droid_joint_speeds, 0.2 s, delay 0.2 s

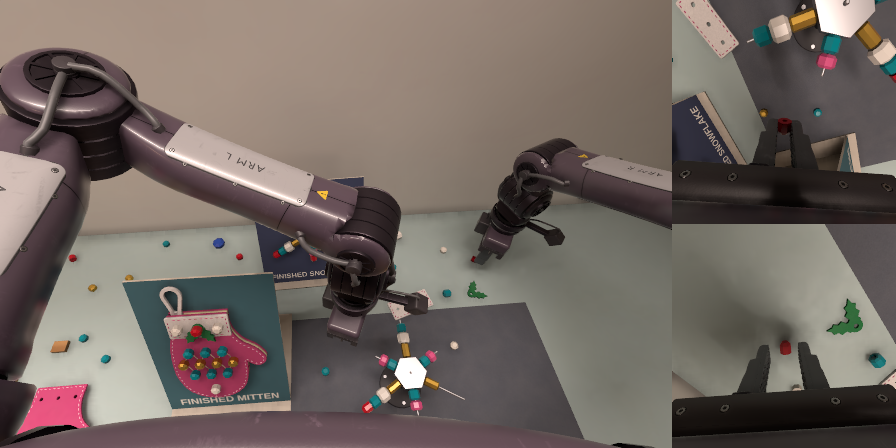R joints 80 46 -110 73 -62 1 57, 527 -329 842, 0 0 -100, -88 47 0, 30. L joints 94 7 -111 111 -70 -4 -94, 324 -19 933, 1 1 -100, -95 30 -1, 13. Torso joints 806. Base. Head 2 54. Camera 129 0 1506, 58 2 -82, 3 -100 0

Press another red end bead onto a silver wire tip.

[0.00, 0.00, 0.00, 0.00, 0.00, 0.00, 0.00, 0.72, -0.07, -0.12, -0.04, -0.01, 0.04, -0.09, 0.00, 1.00, 0.000, 0.000, 0.000, 0.00, 0.00, 0.00]
